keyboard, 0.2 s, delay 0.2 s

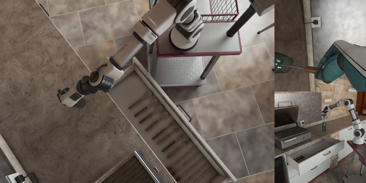R -313 910 181, -65 65 39, -51 0 -86, 2, tips 15 34 124, 16 60 125, 6 44 65, -10 41 57. Camera 2070, 1 98 20, 100 -1 0

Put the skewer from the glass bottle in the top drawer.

> r45 x2 middle 0 1 -2
